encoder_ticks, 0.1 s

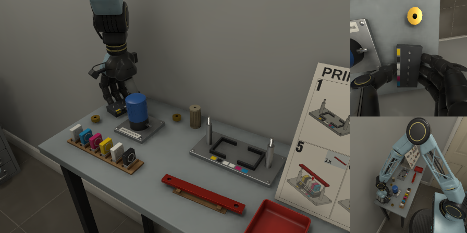R joints 28 43 29 117 143 -28 137, 639 -30 28, 2 5 -100, 33 94 6, 48, tips 0 -38 175, 30 34 178, 0 34 178, -30 34 178. Torso joints 525. Camera -22 -605 536, 71 42 -56, 47 -88 -6
2367,2535,2380,3380,3676,1730,3601,48,0,-38,175,30,34,178,0,34,178,-30,34,178,525

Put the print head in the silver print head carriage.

2368,2534,2381,3380,3677,1729,3600,33,0,-12,168,30,21,175,0,22,175,-30,22,175,525
